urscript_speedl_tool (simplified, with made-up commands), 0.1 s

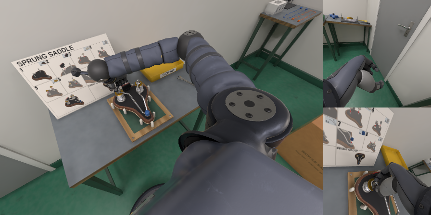R -214 489 473, -1 100 0, 6 0 100, 1, tips 14 35 124, 17 58 125, 7 44 71, -10 40 63, -22 41 57. L -566 487 6, -32 67 67, 90 0 43, 19, tips 15 -23 125, 15 -70 125, 7 -44 74, -10 -41 66, -21 -39 60. Base. Head -50 53. Camera 1418, 0 80 59, 100 0 0

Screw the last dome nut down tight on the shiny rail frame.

right: speedl(in_tool([0.000, 0.000, 0.000, 0.00, 0.00, 0.00]), a=5)
right: rq_move(252)
right: set_thumb([-0.014, -0.080, 0.020])
right: set_index([-0.012, 0.077, 0.020])
right: set_middle([0.000, 0.000, 0.000])
right: set_ring([0.000, 0.000, 0.000])
right: set_little([0.000, 0.000, 0.000])
left: speedl(in_tool([0.000, 0.000, 0.000, 0.00, 0.00, 0.00]), a=5)
left: rq_move(203)
left: set_thumb([0.000, 0.000, 0.000])
left: set_index([0.000, 0.000, 0.000])
left: set_middle([0.000, 0.000, 0.000])
left: set_ring([0.000, 0.000, 0.000])
left: set_little([0.000, 0.000, 0.000])
set_base([0.000, 0.000, 0.00])
set_head([0.00, 0.00])
